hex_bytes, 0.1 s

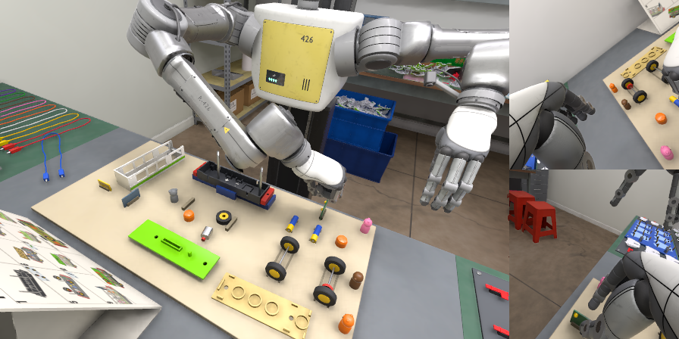R 189 416 485, 16 95 27, 94 -7 -33, 7, tips 16 34 135, 17 67 136, 7 47 80, -11 43 72. L 363 307 403, -1 100 0, 48 1 88, 104, tips 9 10 133, 25 -112 135, 6 -113 135, -11 -113 131. Base. Camera 505, 4 59 80, 100 -6 0

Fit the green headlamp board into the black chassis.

7E482B8417D17FE877EE88008008008008008008008008008008008007E9806848800800800000800800800800800800800800800800800800800800800
